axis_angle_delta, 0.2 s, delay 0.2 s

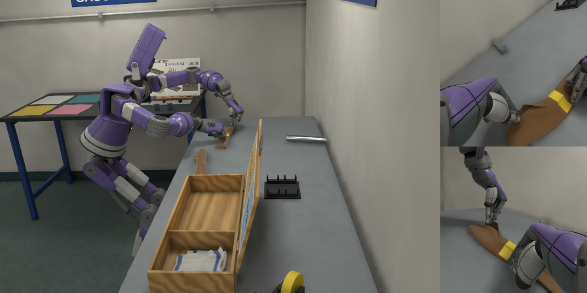R 531 -19 873, 20 42 -88, 94 16 29, 0, tips 21 44 80, 17 50 125, 6 44 74, -10 40 66. L 597 98 909, -20 -6 -98, -94 31 17, 0, tips 15 -40 126, 16 -53 126, 6 -45 63, -11 -43 56. Base. Camera 795 -2041 1628, -12 92 -37, 99 11 -6

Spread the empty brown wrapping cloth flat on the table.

right position: 0.0 0.0 -0.1; rotation: -0.25 0.97 0.02 0.1; thumb: 0.1 0.1 0.1; index: -0.1 -0.2 -0.1; middle: 0.0 0.0 0.0; ring: 0.0 0.1 0.1
left position: 0.7 0.1 -1.2; rotation: -0.31 0.92 -0.22 10.8; thumb: 0.4 -3.7 -1.8; index: 0.7 3.5 -1.9; middle: 0.0 0.0 0.0; ring: 0.0 0.0 0.0
base: 0.0 0.0 0.0
